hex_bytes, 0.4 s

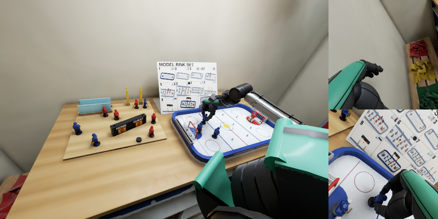R 254 368 507, 2 100 1, -33 0 94, 8, tips 16 31 124, 16 62 125, 7 45 62, -10 43 56, -22 42 51. L -504 206 -245, 0 100 0, 71 0 -70, 96, tips 15 12 123, 21 -106 124, 4 -106 125, -13 -107 122, -28 -104 102. Base. Head -46 29. Camera 439, 6 56 83, 99 -10 0

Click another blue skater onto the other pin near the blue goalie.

80080083B800800800FFF800800800800800800800800800800800800800800800800800800800800800000800800800800800800800800800800800800800800800800800800800800
